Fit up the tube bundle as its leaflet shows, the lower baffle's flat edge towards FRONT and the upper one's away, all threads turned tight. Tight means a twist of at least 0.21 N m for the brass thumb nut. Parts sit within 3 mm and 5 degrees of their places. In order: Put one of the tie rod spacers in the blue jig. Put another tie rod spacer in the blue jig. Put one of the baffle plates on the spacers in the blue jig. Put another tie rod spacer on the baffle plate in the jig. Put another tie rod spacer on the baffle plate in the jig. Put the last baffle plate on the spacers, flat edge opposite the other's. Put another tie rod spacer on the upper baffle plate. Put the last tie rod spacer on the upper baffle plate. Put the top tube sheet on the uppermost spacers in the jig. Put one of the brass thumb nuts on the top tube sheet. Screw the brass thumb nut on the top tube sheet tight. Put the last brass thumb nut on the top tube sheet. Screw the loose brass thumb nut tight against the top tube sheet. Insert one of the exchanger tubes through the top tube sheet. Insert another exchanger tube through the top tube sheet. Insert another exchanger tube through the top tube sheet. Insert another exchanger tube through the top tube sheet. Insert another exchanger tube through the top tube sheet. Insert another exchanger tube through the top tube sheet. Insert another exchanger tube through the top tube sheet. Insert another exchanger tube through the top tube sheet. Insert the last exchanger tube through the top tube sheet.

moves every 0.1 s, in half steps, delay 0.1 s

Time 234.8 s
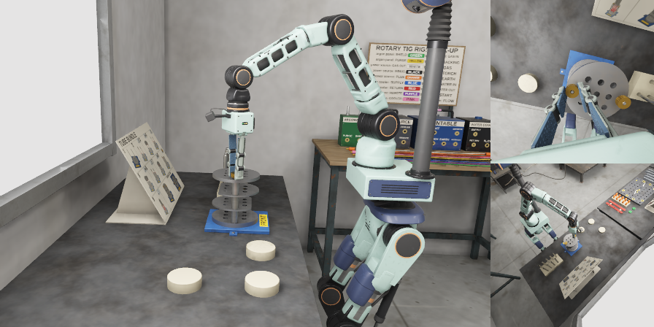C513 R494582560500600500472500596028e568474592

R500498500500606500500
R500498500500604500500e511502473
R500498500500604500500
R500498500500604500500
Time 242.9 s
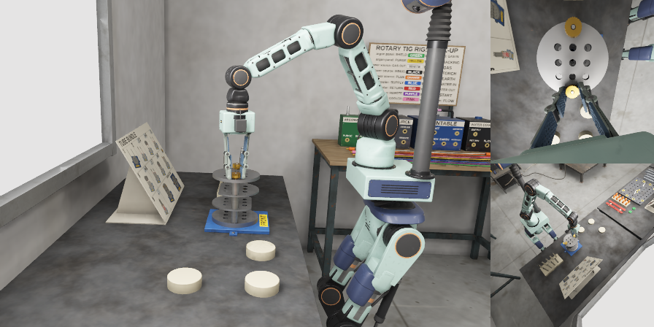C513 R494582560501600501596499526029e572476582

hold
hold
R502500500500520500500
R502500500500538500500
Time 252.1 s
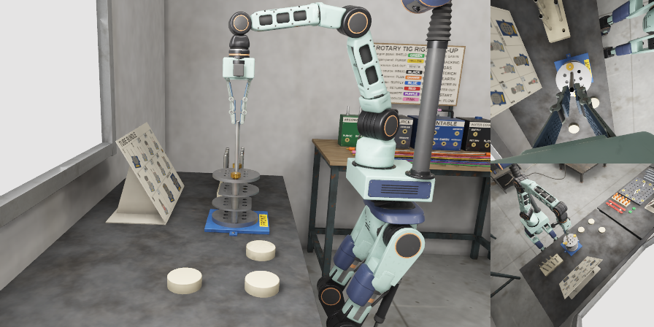C513 R494544582501600500600499499013e581467594

hold
hold
R502522502
R502544502
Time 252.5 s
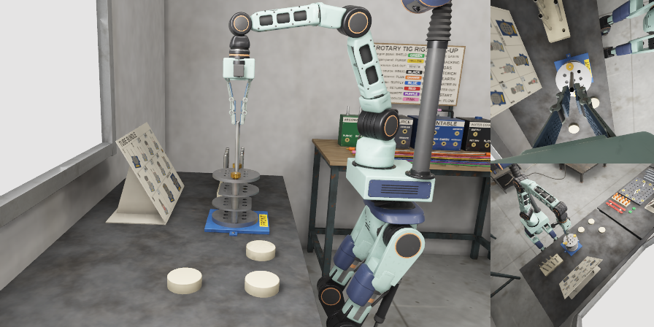C513 R494545582501600500600499499013e581467594

R500564502498498502500
R500576500
R500586500500500500500
R500590500
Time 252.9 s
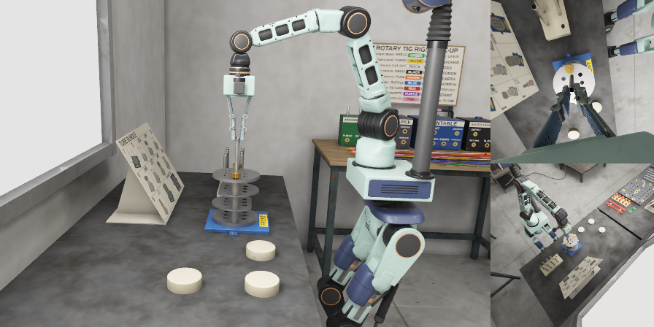C513 R494561582500600500600500500013e579468592

R500588500
R500576500
R500556500
R500538500
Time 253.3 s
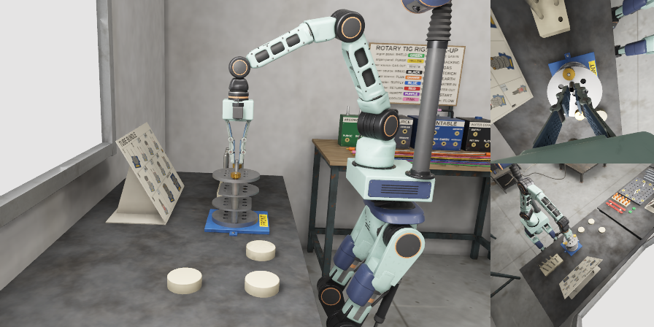C513 R494578582501600500600499500013e574471590

R500520500
R500510500
hold
R500502500
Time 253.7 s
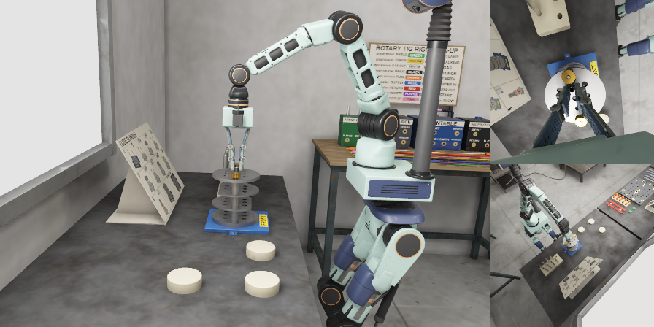C513 R494581582500600500600500500013e573472589

hold
hold
R500500500500500500510
R500498500500500500509
hold
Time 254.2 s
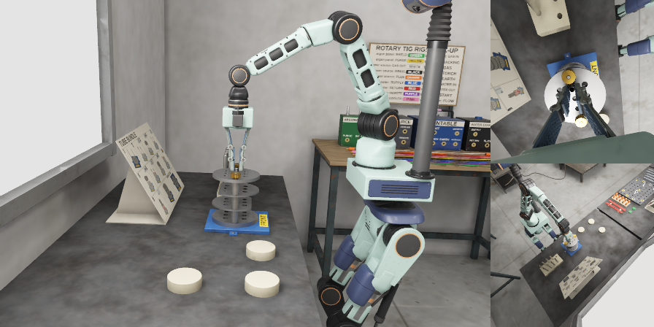C513 R494581582500600500600500500022e573472589

hold
R500496500
R500478502
R499460510
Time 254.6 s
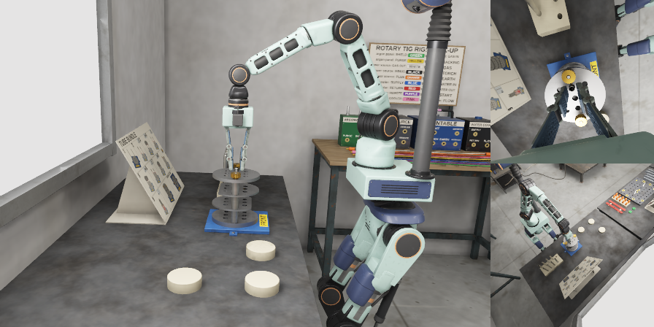C513 R494579582500600500600500500022e574471590

R492460537
R486472570
R480488591500502500500
R479498599
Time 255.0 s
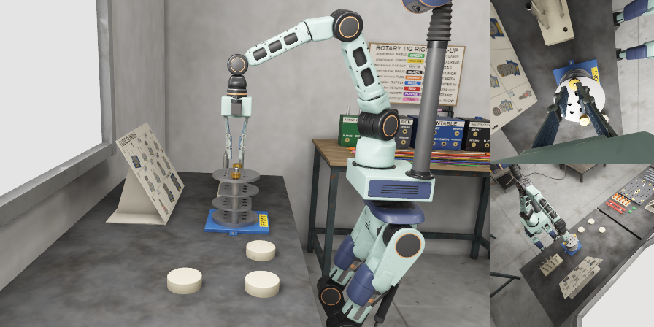C513 R491573595500600500600500500022e574470595

R479504601
R477506601
R477506599
R479504597
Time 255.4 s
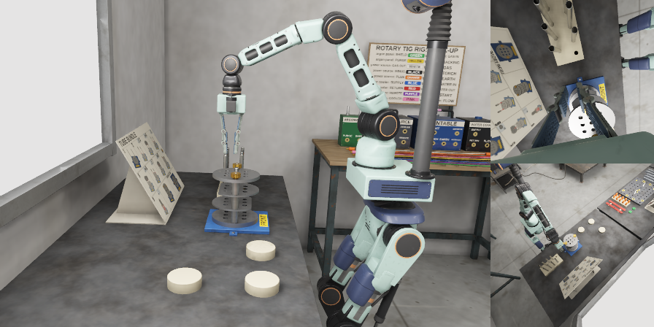C513 R487574617500600499600500499022e568472601

R482504593
R483502582
R486506558
R492510535
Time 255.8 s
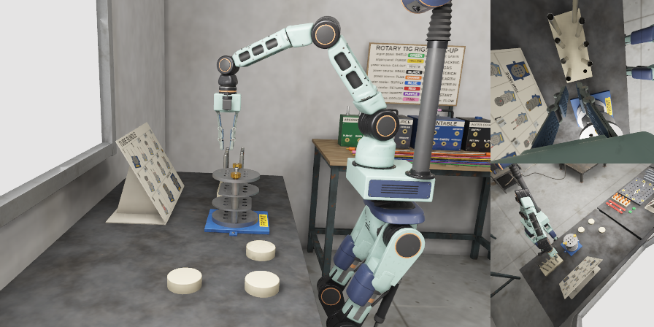C513 R483575634501600499600499499022e562475607

R498510514
R498508504
R500504500
hold
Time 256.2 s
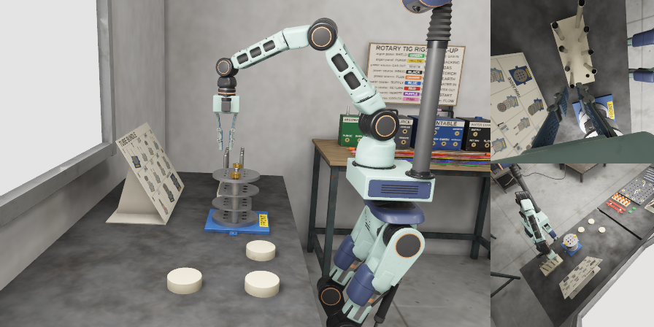C513 R483576636501600500600499499022e561476608

R500500500
hold
R500502500
R500514500
R502526500
R502526500
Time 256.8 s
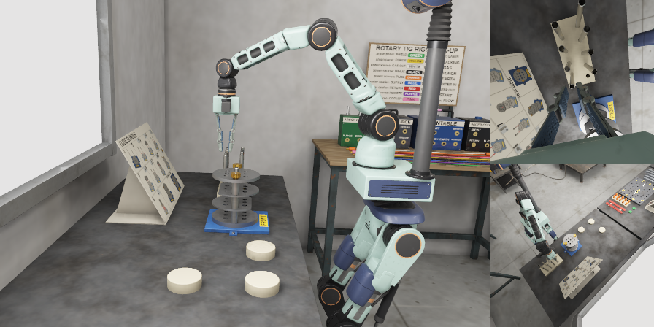C513 R483578636500600500600500499022e560477608

R500520500
R500514500
R500510500
hold
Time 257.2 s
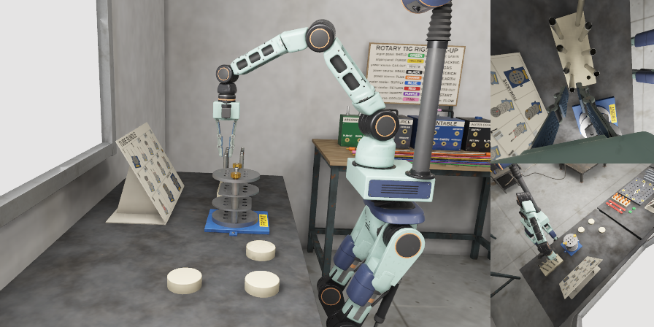C513 R483583636501600500600499500022e559478608

hold
hold
R500500500500500502478
hold
hold
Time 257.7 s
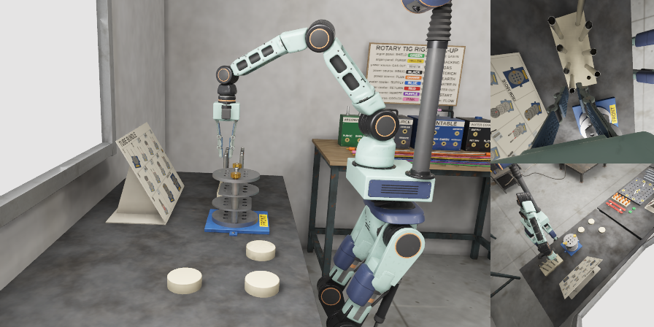C513 R483583637500600500600500499019e560477608

hold
hold
hold
R500486500
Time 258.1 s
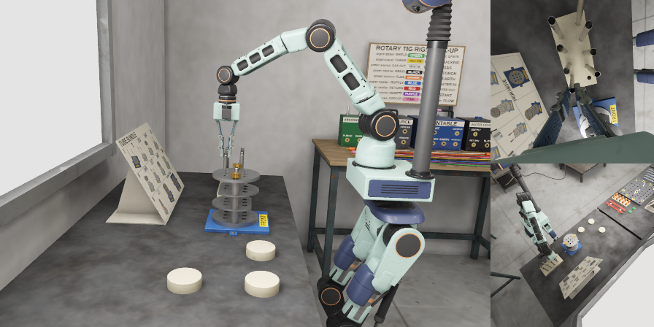C513 R483583637500600500600500500013e560477608

R500462500
R500434500e517488494
R500410500
R499400492
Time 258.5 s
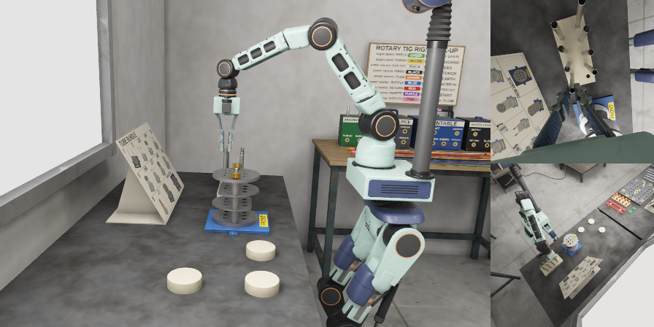C513 R483573636499600500600501499013e563475607

R496400478
R491418453500500498500
R485440423
R487456405
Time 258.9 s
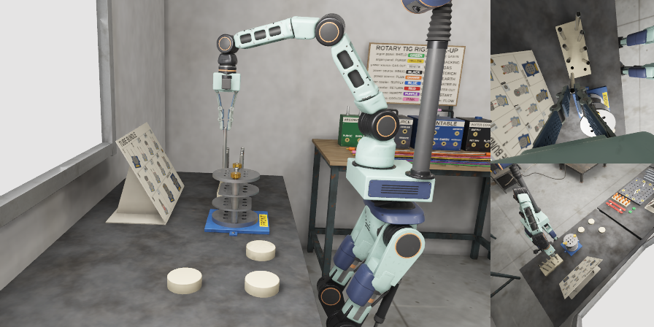C513 R482553629500600500600500499013e567472605

R493460398
R503460401
R511458400
R521460401
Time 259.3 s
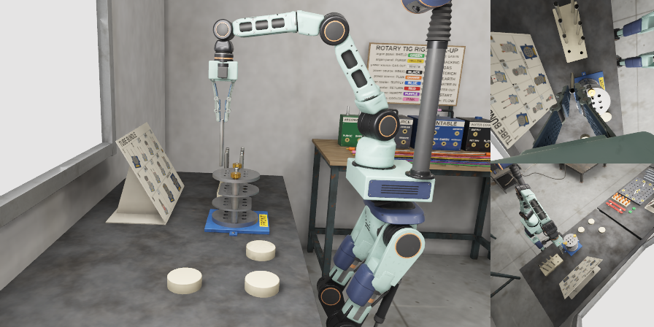C513 R481544607500600500600500499013e570471599

R530460404500500498500
R536462407
R544462411
R544476423
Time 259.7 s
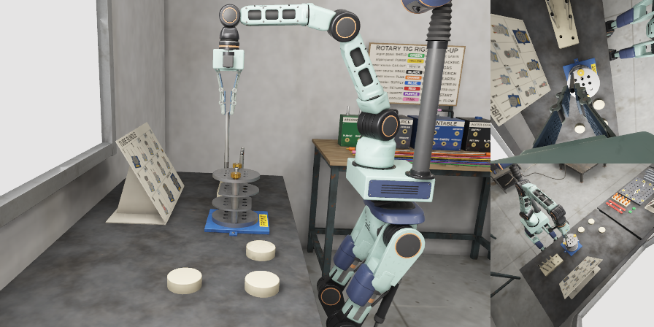C513 R487536587500600501600500499013e577469594

R538500439
R522522461
R508530485
R502526498
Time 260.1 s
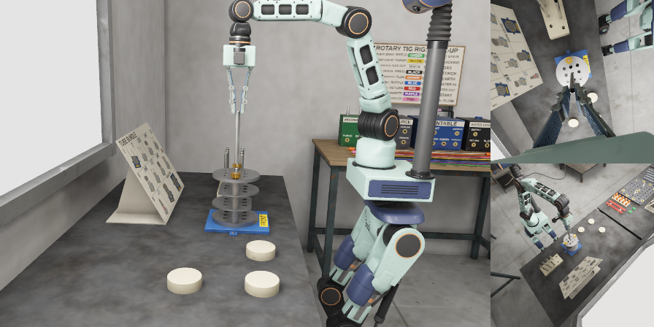C513 R494536575500600501600500499013e581467593

R500518500
R500510500
R500504500
R500502500
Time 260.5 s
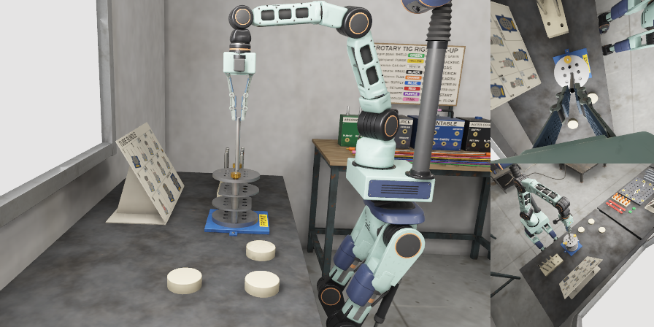C513 R494540575501600500600499499013e581467592

hold
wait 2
R498502500
R498506500
R498510500
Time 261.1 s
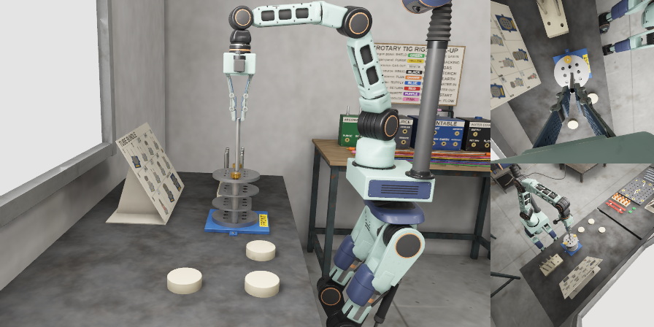C513 R494540575500600500600500499013e581467592

R498512500
R498510500
R500510500
R500508500
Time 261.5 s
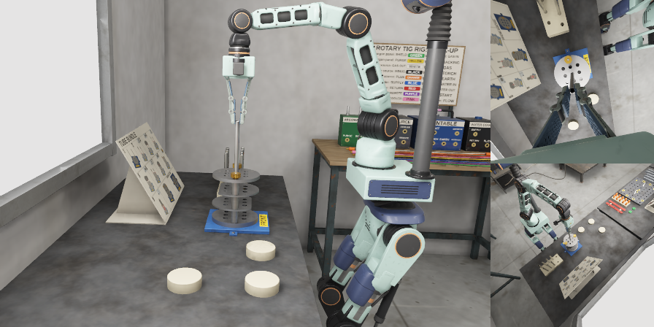C513 R493543575501600500600499499013e580468592

hold
hold
hold
R502522500
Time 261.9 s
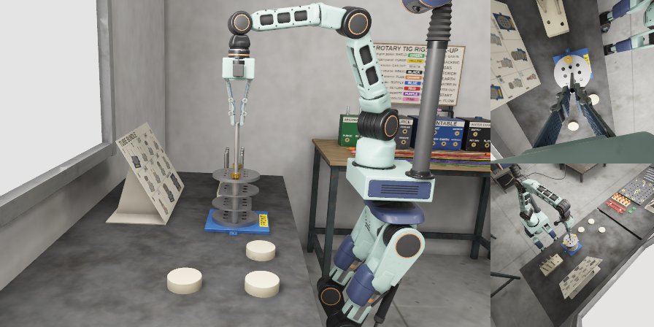C513 R494544575500600500600500499013e580468592

R504544500
R502564500500498502500
R502576500
R500586500
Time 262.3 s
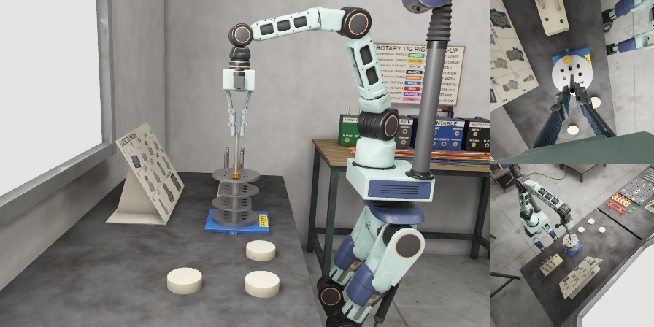C513 R494556575500600500600500500013e580468591

R500590500
R500586502e482514480
R500576502
R500556500
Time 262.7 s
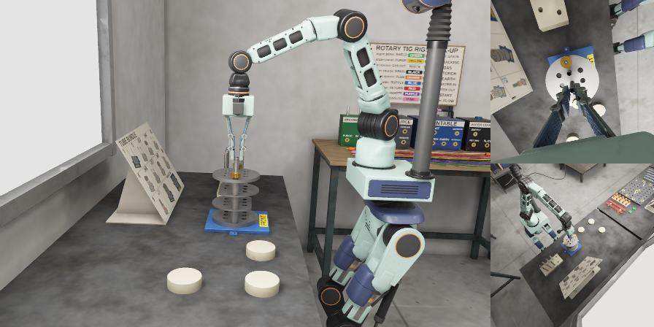C513 R494575575500600500600500500013e576471587

R500536500
R500520500
R500512500
hold
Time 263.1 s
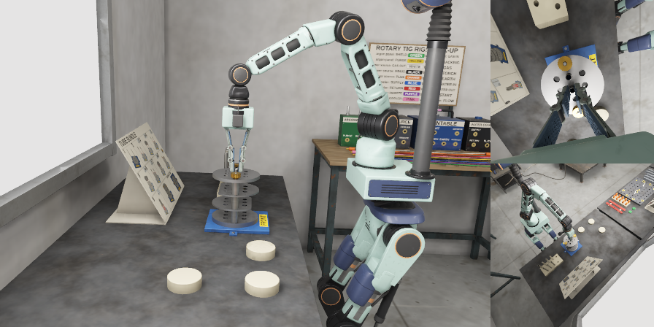C513 R494581575500600500600500500013e574473586

hold
hold
R500500500500500500510
R500500500500500500509
R500498500
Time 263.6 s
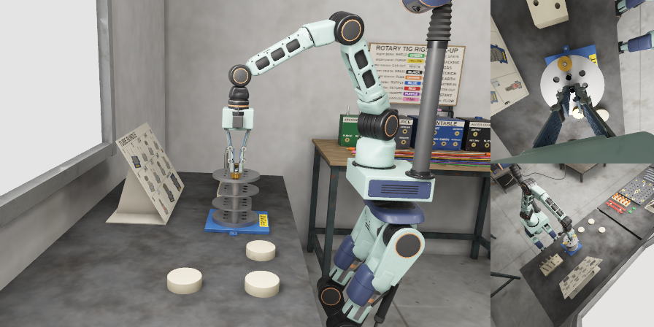C513 R494581575500600500600500500016e574473586

hold
R500488502
R500468502
R502458522
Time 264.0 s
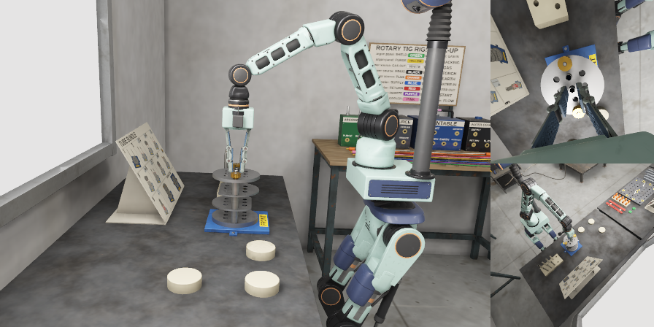C513 R494579576500600500600500500022e575472587

R504464558
R504480586
R505494598
R505502602
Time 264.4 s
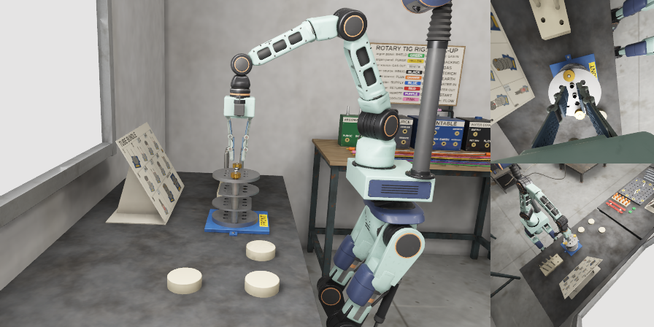C513 R495573589499600500600501500022e577468594

R505504602
R506504604500502500500
R508504604
R505504602
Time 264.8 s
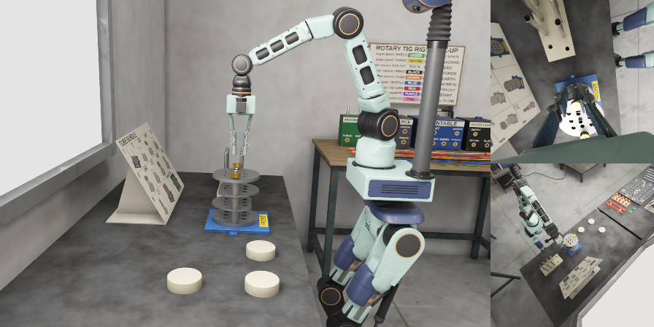C513 R496573612500600500600500499022e577467601

R505504602
R505504598
R504504592
R504504574
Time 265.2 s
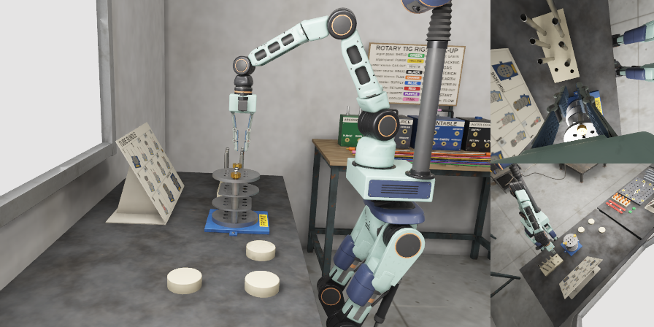C513 R497574633500600500600500499022e574468608

R503506548
R501508524
R499510508
R500508502
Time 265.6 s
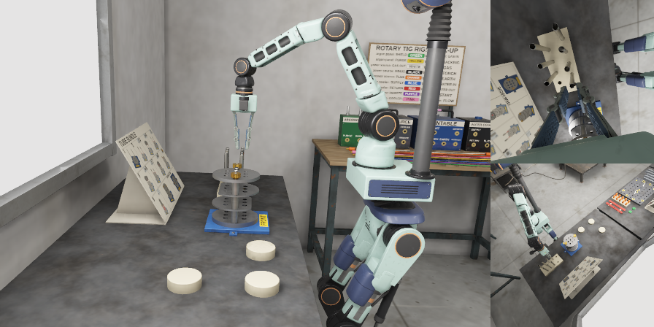C513 R498576643500600500600500499022e572469610

hold
hold
hold
hold
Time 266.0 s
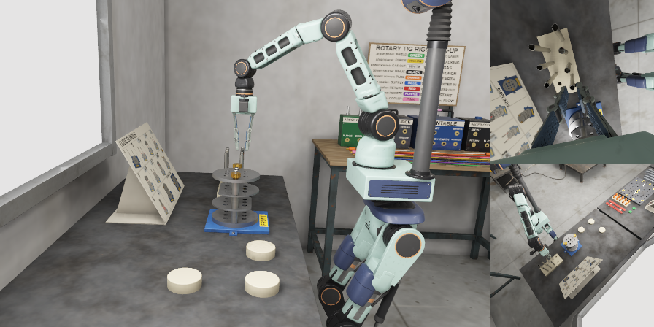C513 R498576643500600500600500499022e572469610

R498514500
R498526500
R500528500
R500520500
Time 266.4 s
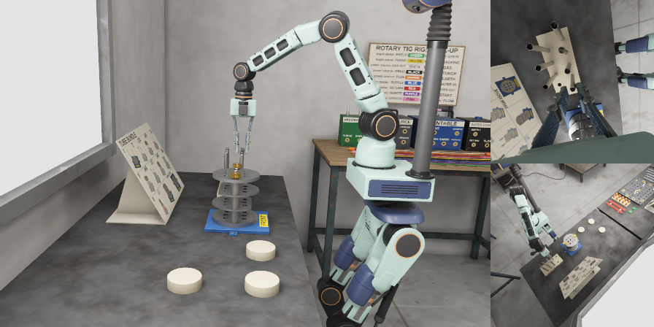C513 R498581643500600500600500499022e570470610

R502512500
R500508500
R500504500
hold
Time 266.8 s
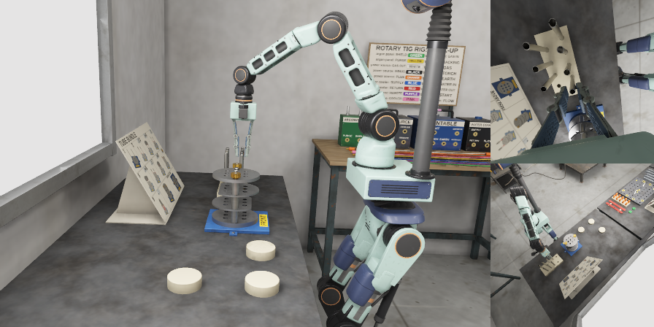C513 R498583643500600500600500499022e569471610

hold
R500500500500500500478
hold
hold
hold
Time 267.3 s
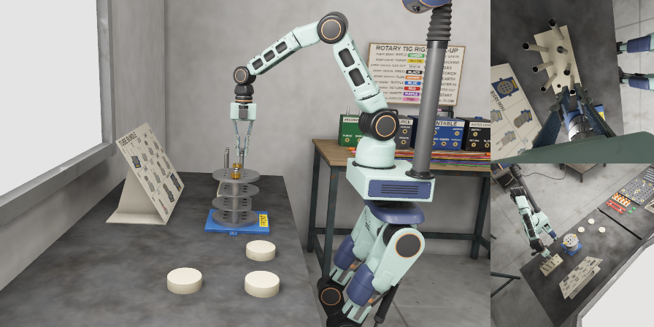C513 R498583643500600500600500499014e569471610

hold
hold
R500496500
R500474500
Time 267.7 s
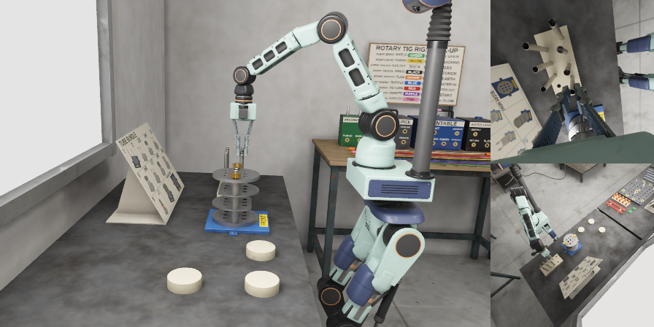C513 R498583643500600500600500499013e569471610

R500448500
R502420500
R503404494
R512412464
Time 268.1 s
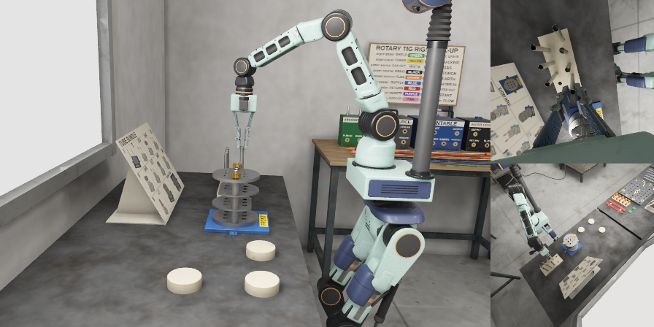C513 R498570643500600500600500499013e576467610

R523430435
R527442415
R526448407500500498500
R519450403
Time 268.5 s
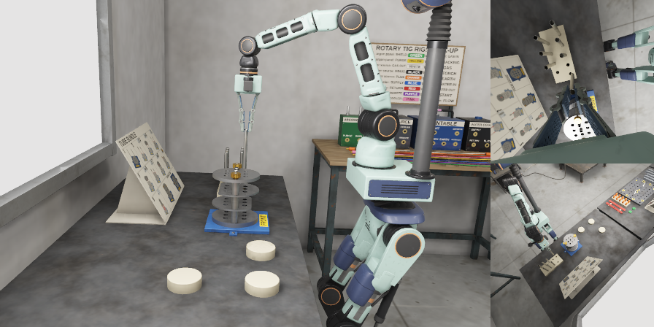C513 R502554628499600501600501499013e588462608

R513452402
R506452405
R499450403
R491450402
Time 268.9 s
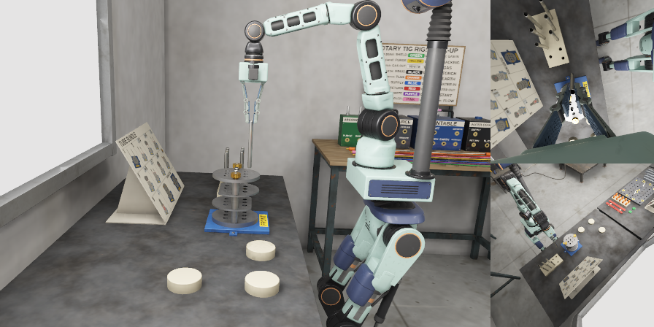C513 R505543607500600501600500499013e593461606

R485452403
R477454404
R471454405
R465458405e454524451
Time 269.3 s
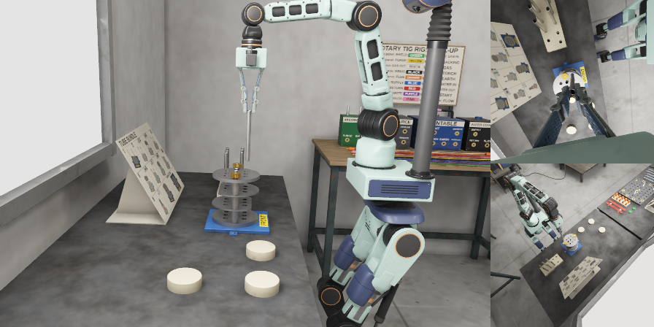C513 R501533586500600501600500499013e587463599

R464470409500500500500
R473512435
R482550464
R492554487
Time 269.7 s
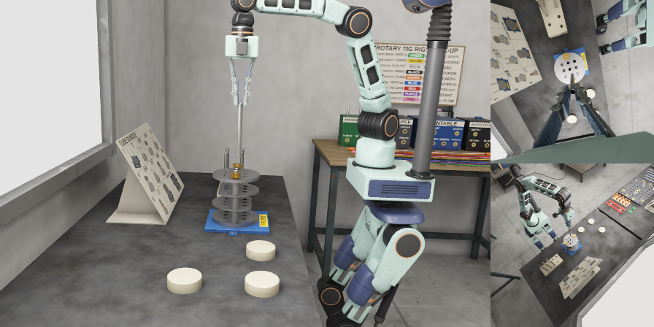C513 R495531569501600501600499499013e580468591

R498540498
R500524502
R500514502
R500508500
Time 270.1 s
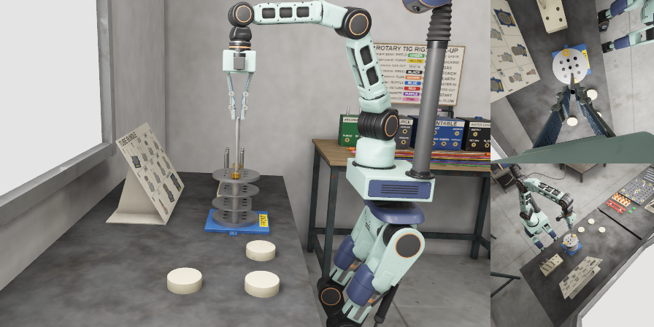C513 R494539568500600500600500499013e580468591

hold
hold
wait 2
R500502500
R498508498
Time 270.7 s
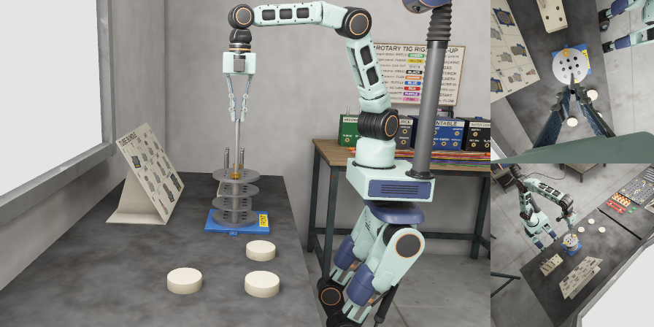C513 R494540568500600501600500499013e580468591

R498510498
R498510498
R500510500
R502512500
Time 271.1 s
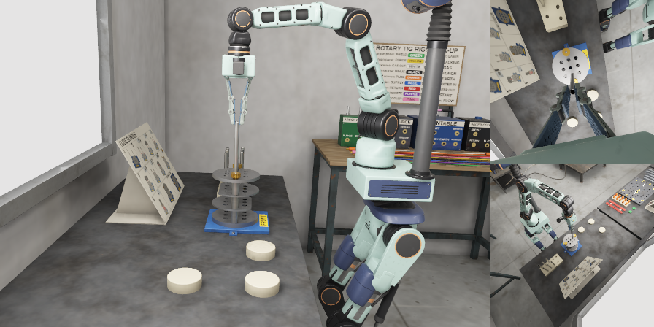C513 R494542568500600501600500499013e579469590

R502508500
R500502500
hold
hold
R500522502
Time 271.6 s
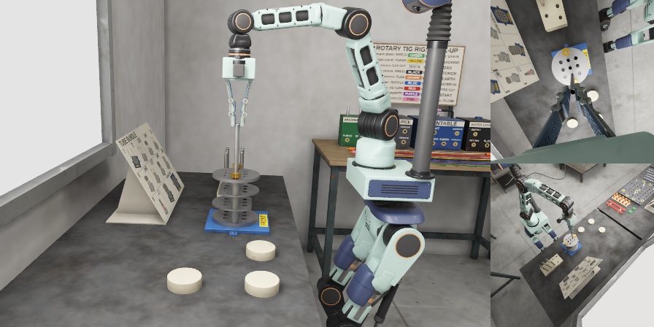C513 R494544568500600501600500499013e580468590

R500544502
R500566502
R500576500500498500500
R502586500
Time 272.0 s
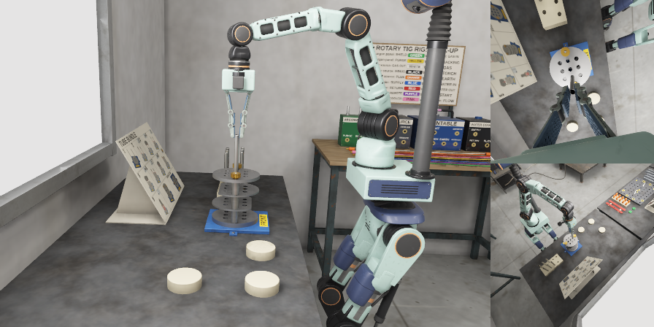C513 R494556568500600500600500500013e578469589

R500590500
R500586500
R500576500
R500556500
